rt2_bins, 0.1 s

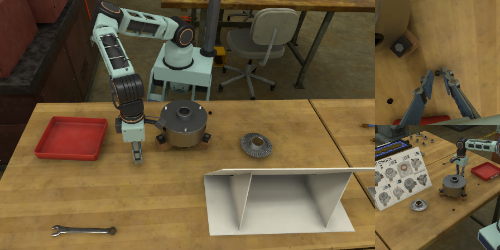R 597 -30 891, 0 0 -100, 96 30 0, 24. Base. Camera 1079 175 1583, -68 -7 -73, -16 99 6

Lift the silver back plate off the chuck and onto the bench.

0 128 128 138 128 128 124 210 128 128 128
